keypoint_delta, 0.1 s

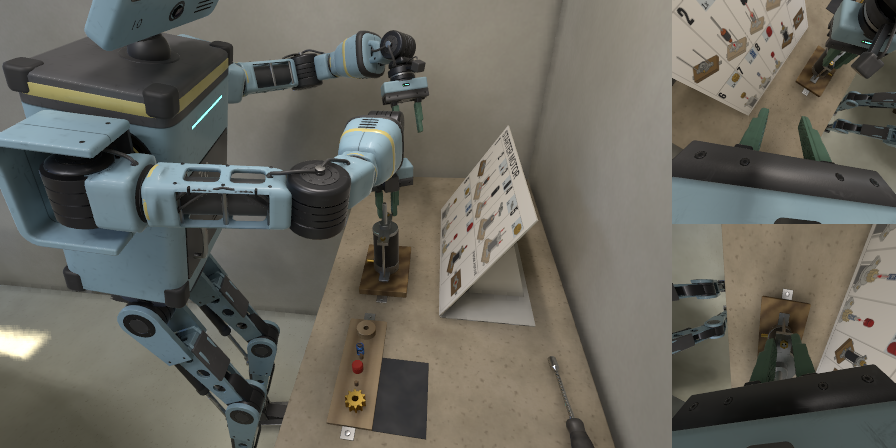R 72 545 823, 0 100 0, 98 0 18, 22. L 152 425 1014, 8 86 -50, -99 0 -15, 43. Base. Camera 695, -5 57 82, 100 9 0

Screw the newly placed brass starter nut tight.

R500500500509500481491500519 B500500500
